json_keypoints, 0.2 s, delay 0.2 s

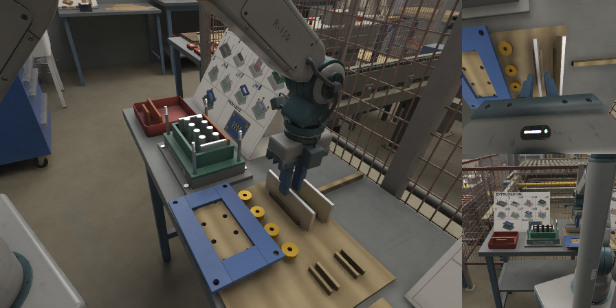R 547 -236 61, -1 1 -100, 93 -37 -1, 22. Base. Camera 143 -404 427, 64 51 -57, 64 -76 3
{"arm": {"points": [548.0, -236.4, 181.3, 527.9, -228.0, 61.4, 566.6, -243.2, 61.1]}, "base": [0.0, 0.0, 0.000]}

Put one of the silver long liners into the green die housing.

{"arm": {"points": [547.1, -236.3, 173.2, 527.0, -227.9, 53.3, 565.7, -243.2, 53.0]}, "base": [0.2, 0.0, 0.000]}
